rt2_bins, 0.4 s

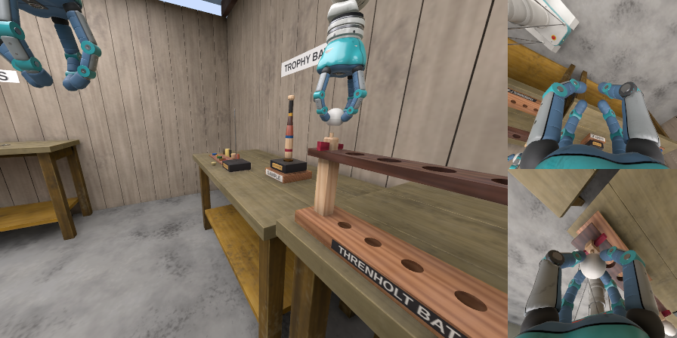R 505 -257 247, 1 1 -100, -97 -26 -1, 32, tips 0 -22 123, 24 0 122, 0 24 123, -22 0 122. L 466 170 289, 3 -1 -100, -1 100 -1, 28, tips 0 20 123, 21 0 123, 0 -21 123, -21 0 123. Base. Head -12 15. Camera 169 -20 237, 94 -20 -26, -21 -98 0

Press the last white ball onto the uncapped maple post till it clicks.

0 130 128 125 128 128 128 221 128 128 128 128 128 128 128 128 128 128 128 128 128 128 128 128 128 128 199 128 128 128 128 128 128 128 128 128 128 128 128 128 128 128 128 128
